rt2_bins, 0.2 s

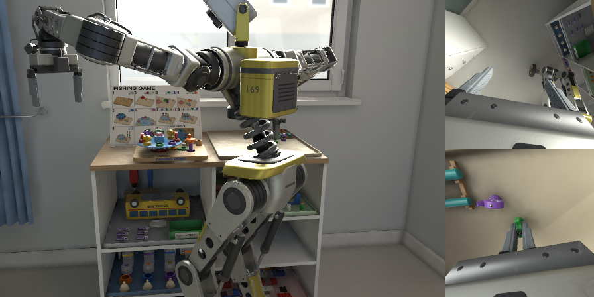R 243 -565 798, 0 0 -100, -82 57 0, 11. L 310 465 1060, 0 0 -100, 0 -100 0, 110. Base. Camera -706 1015 1197, 61 -76 -24, -78 -63 1

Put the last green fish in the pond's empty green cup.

0 131 136 141 128 128 139 255 128 128 128 128 128 128 0 128 128 128
